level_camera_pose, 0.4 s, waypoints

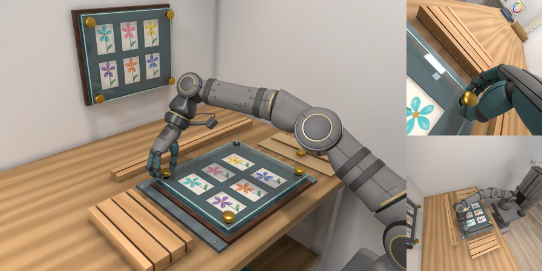R -84 459 700, 0 100 1, -70 1 -71, 26, tips 13 20 105, 20 58 106, 5 59 105. Base. Camera 511, 1 45 89, 100 -2 0
R479615425500600501430501429026t500500500i500500500m500500500 B500500500

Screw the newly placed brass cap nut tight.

R479615425501600500406501465007t501510498i499494499m500495499 B500499500
